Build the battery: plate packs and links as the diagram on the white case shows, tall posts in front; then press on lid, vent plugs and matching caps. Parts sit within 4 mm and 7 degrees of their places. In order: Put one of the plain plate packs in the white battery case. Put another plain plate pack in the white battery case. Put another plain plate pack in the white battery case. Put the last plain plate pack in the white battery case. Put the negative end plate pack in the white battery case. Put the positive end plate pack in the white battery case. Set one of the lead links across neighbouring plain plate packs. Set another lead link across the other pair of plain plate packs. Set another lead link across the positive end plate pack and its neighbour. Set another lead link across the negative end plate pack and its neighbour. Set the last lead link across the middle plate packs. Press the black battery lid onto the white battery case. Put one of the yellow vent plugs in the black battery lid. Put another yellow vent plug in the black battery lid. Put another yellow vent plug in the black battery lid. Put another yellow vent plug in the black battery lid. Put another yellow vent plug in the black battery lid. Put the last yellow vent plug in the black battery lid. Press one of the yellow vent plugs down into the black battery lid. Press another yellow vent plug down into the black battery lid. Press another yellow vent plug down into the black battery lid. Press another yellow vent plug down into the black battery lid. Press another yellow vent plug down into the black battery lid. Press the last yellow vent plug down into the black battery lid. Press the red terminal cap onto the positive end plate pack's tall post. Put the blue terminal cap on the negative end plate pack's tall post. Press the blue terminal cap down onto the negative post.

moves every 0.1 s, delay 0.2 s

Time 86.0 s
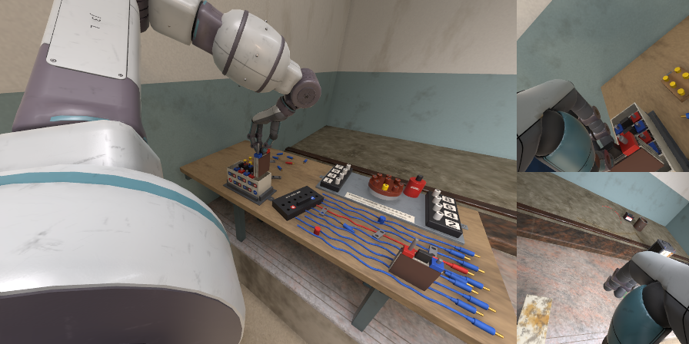C531 R667535232500600500594500533119t521486652i530630654m506630655e613551137 L502569405484598493580509441003t521454653i532430655m508432653e434470362 E570531

L500506499501500500500
hold
hold
hold
hold
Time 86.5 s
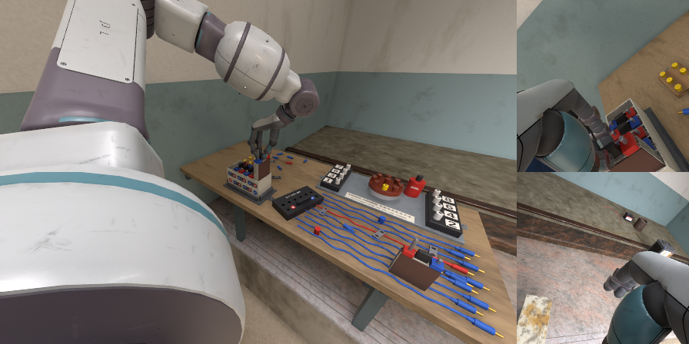C531 R667535232500600500594500533119t521486652i530630654m506630655e613551137 L502574405483598493580509441003t521454653i532430655m508432653e435471363 E570531

L500505500
L500513500
L500523499
L500527499501499500500
L499529499
L500527499
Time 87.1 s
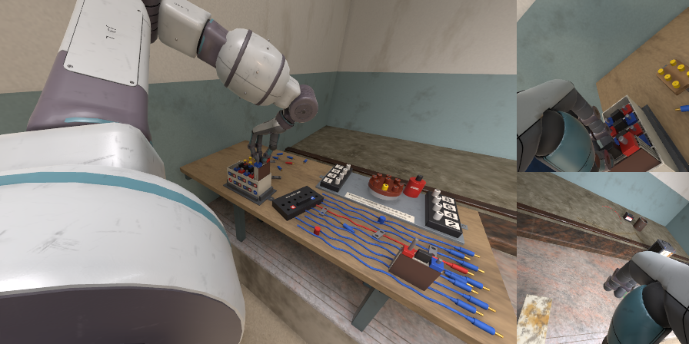C531 R667535232500600500594500533119t521486652i530630654m506630655e613551137 L502582405484598494580510441003t521454653i532430655m508432653e437475367 E570531

L500522499
L500515500
L500510500
L500505500t505475490
L500501499
